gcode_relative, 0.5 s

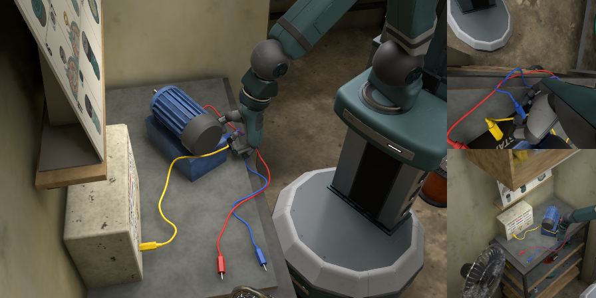R 491 -139 41, 42 -63 -65, -1 71 -70, 14, tips 17 26 106, 17 67 108, 7 43 74. Base. Camera 948 383 781, -44 -50 -74, -75 66 0

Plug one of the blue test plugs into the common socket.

G91 G1 X-6.9 Y-1.8 Z-1.9 A1.9 B2.4 C-4.6 S14.1
